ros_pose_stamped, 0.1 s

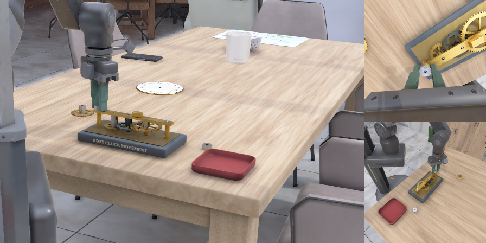R 405 -294 846, 0 0 -100, -93 -37 0, 25. Base. Camera -1093 -39 1301, 90 -29 -31, -29 -95 4
pose: {position: {x: 0.4054, y: -0.2939, z: 0.8461}, orientation: {x: 0.827, y: -0.562, z: 0.000, w: 0.002}}
gripper: {position: 0.0246}
base: {forward: 0.0000, left: 0.0000, turn_left: 0.000}

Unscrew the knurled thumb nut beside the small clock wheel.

pose: {position: {x: 0.4062, y: -0.2945, z: 0.8460}, orientation: {x: 0.916, y: -0.401, z: 0.001, w: 0.003}}
gripper: {position: 0.0346}
base: {forward: 0.0000, left: 0.0002, turn_left: 0.000}
